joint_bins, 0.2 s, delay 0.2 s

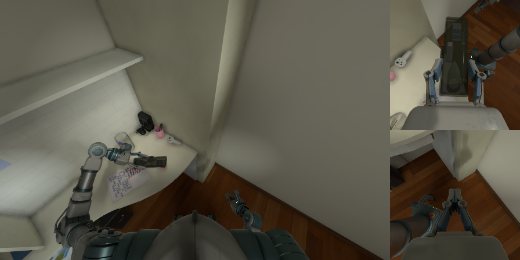R joints -39 -9 14 136 -146 62 -48, 275 -209 121, 64 30 -71, 42 -91 0, 0. L joints 15 51 5 113 103 -97 128, 389 284 366, 6 -74 -67, -100 -8 0, 56. Torso joints 449. Base. Head 0 50. Camera 64 3 1029, 64 0 -77, 0 -100 0

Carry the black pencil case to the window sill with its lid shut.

128 128 128 128 128 128 128 0 128 128 128 128 128 128 128 138 128 124 137 133 128 128
